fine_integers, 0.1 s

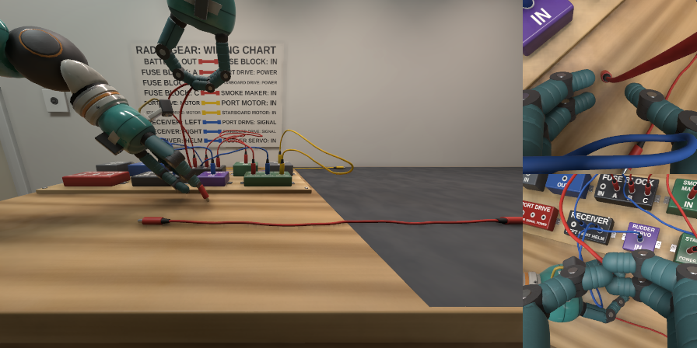R 529 119 209, 46 34 -82, 32 -92 -20, 0, tips 0 -7 129, 12 3 130, -12 3 131. L 492 130 45, 18 -63 -75, -76 -57 30, 26, tips 0 22 146, 12 -21 147, -12 -21 147. Base. Head 0 13. Camera 190 0 125, 98 0 -22, 0 -100 0
52939,11910,20898,-27255,-3737,-7544,0,0,-652,12907,1151,282,12986,-1151,346,13060,49217,12999,4506,23107,-10026,6061,2601,0,2220,14552,1152,-2111,14652,-1152,-2071,14678,0,0,0,3,2189

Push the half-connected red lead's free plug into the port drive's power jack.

52959,11894,20889,-27254,-3735,-7539,0,0,-267,12624,1152,90,12869,-1151,-69,12843,49577,12390,3809,23108,-10034,6066,2578,0,2226,14548,1151,-2120,14647,-1152,-2080,14673,5,-3,0,-2,2188
